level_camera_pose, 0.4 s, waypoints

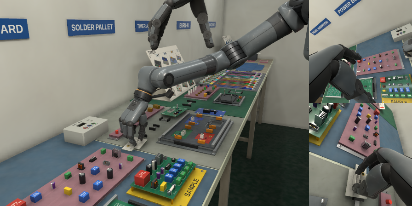R -65 377 800, 4 99 11, -69 11 -72, 9, tips 17 28 124, 25 64 125, 6 43 75, -13 40 67. L 60 39 566, 0 100 0, 100 0 -3, 96, tips 17 13 122, 29 -106 123, 6 -107 125, -18 -107 121. Base. Camera 401, 0 30 96, 100 1 0
R484594450504599511431511428009t500500500i500500500m500500500r500500500 L515510392500600500600500497096t500500500i500500500m500500500r500500500 B500500500

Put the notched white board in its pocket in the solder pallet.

R484594450504599511431511428000t501510498i499489497m500500497r500500497
